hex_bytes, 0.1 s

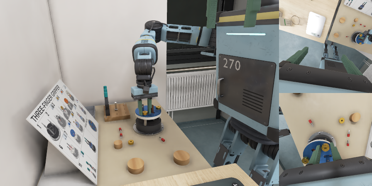R 12 359 762, 0 100 0, -95 0 -30, 31. L 205 -7 450, 0 100 0, -29 0 96, 110. Base. Camera 473, -1 33 94, 100 4 0

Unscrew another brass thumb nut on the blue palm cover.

8007FB80A8048025C6D62800800800800800800000800800800
